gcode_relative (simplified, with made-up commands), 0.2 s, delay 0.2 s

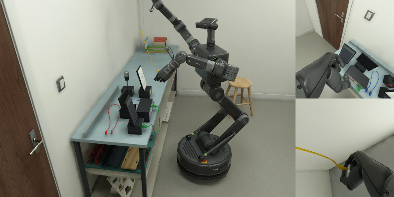R 351 -657 851, -25 -89 39, 85 -1 52, 0, tips 18 36 106, 19 57 107, 6 45 63, -10 43 56, -22 42 51. L 509 300 388, 17 -70 -70, -81 -50 30, 14, tips 17 -27 106, 17 -67 107, 6 -44 74, -10 -41 67, -22 -39 60. Base. Camera 878 1825 1078, -16 -86 -47, -98 21 -5

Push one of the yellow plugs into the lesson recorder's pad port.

T1 G91 G1 X12.9 Y14.7 Z-20.2 A2.1 B2.5 C3.8 S0.0
